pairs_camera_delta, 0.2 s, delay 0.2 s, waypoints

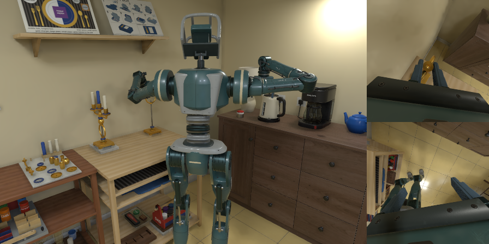R 487 -162 1527, 1 96 29, 97 6 -24, 110. L -273 -252 2047, 36 49 79, 87 13 -47, 23. Base. Camera 696, -2 -96 -28

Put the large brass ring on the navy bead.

R: position x=+0 y=+0 z=+0 rotation rx=-0.1 ry=+0.1 rz=-0.2 | L: position x=+1 y=+52 z=+16 rotation rx=+0.3 ry=-0.6 rz=+0.3 grip=-12 | base forward=+0 left=+0 turn_left=+0.0
